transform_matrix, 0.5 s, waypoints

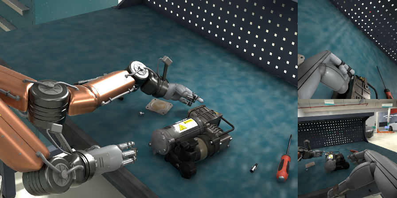R 503 -85 177, -4 86 -51, 97 15 18, 81, tips 13 -10 103, 18 89 104, 3 90 105, -11 90 102. L 723 309 82, 91 -37 -18, -26 -85 47, 0, tips 18 -37 67, 15 -39 104, 5 -37 63, -9 -34 56. Camera 592 -946 874, -1 84 -54, 99 8 9
right matrix: -0.230 0.972 -0.044 0.503 0.490 0.155 0.858 -0.085 0.841 0.175 -0.512 0.177; gripper: 0.081; thumb: 0.013 -0.010 0.103; index: 0.018 0.089 0.104; middle: 0.003 0.090 0.105; ring: -0.011 0.090 0.102
left matrix: 0.323 -0.256 0.911 0.723 0.380 -0.847 -0.373 0.309 0.867 0.466 -0.176 0.082; gripper: 0.000; thumb: 0.018 -0.037 0.067; index: 0.015 -0.039 0.104; middle: 0.005 -0.037 0.063; ring: -0.009 -0.034 0.056

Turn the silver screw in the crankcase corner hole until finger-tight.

right matrix: -0.230 0.972 -0.044 0.503 0.490 0.155 0.858 -0.085 0.841 0.176 -0.512 0.177
left matrix: 0.324 -0.256 0.911 0.719 0.380 -0.847 -0.373 0.298 0.867 0.467 -0.177 0.076; thumb: 0.018 -0.038 0.067
